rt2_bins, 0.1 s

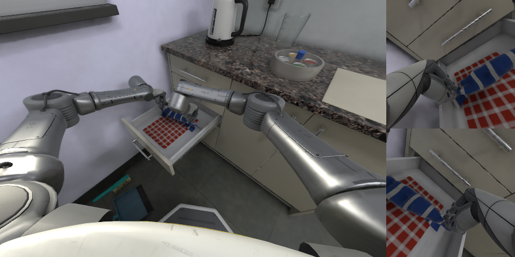R 672 104 588, 1 0 -100, 89 -45 1, 0, tips 17 40 134, 25 53 135, 6 52 136, -11 52 132. L 773 307 587, 0 0 -100, -90 44 0, 0, tips 17 -41 134, 25 -53 135, 7 -52 136, -11 -52 132. Base. Camera 132 12 1164, 63 8 -77, 13 -99 0

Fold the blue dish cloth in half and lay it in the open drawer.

0 121 132 121 128 128 128 255 128 128 128 128 128 128 128 128 128 128 128 128 120 132 120 128 128 128 254 128 128 128 128 128 128 128 128 128 128 128 128 128 128 128
